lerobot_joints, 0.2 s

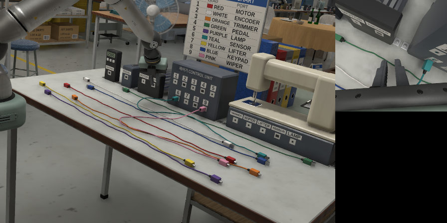R joints 20 48 12 83 18 26 -61, 731 -96 895, 46 17 -87, 51 -86 10, 14. Torso joints 516. Base. Camera -611 -1223 1364, 75 58 -32, 64 -75 14
{"j1.pos": 20.4, "j2.pos": 48.1, "j3.pos": 11.7, "j4.pos": 83.3, "j5.pos": 17.5, "j6.pos": 25.6, "j7.pos": -60.7, "grip.pos": 12, "t1.pos": 515.9, "forward.pos": 0.0, "left.pos": 0.0, "turn_left.pos": 0.0}

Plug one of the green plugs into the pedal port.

{"j1.pos": 21.9, "j2.pos": 48.4, "j3.pos": 16.2, "j4.pos": 83.8, "j5.pos": 15.6, "j6.pos": 26.2, "j7.pos": -67.6, "grip.pos": 12, "t1.pos": 515.9, "forward.pos": 0.0, "left.pos": 0.0, "turn_left.pos": 0.0}
